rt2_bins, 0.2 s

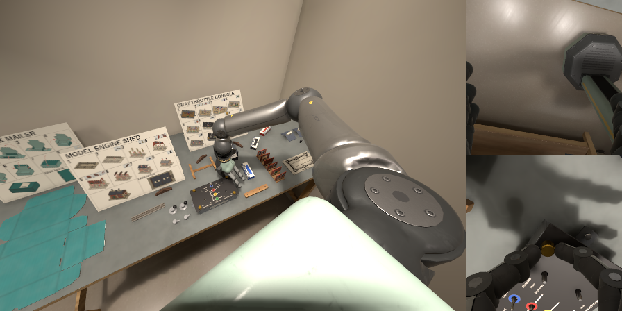R 514 -269 58, 0 -1 -100, -87 -49 0, 12, tips 0 -13 145, 23 92 138, 0 17 147, -23 90 139. L 318 484 384, 0 0 -100, 0 -100 0, 126, tips 0 76 145, 23 -74 147, 0 -74 147, -23 -74 147. Base. Head -34 49. Camera 119 -43 741, 54 -37 -75, -57 -82 0

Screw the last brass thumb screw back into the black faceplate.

0 128 128 128 128 128 219 225 128 127 128 128 128 128 128 128 128 128 128 128 128 128 128 128 128 128 0 128 128 128 128 128 128 128 128 128 128 128 128 128 128 128 128 128
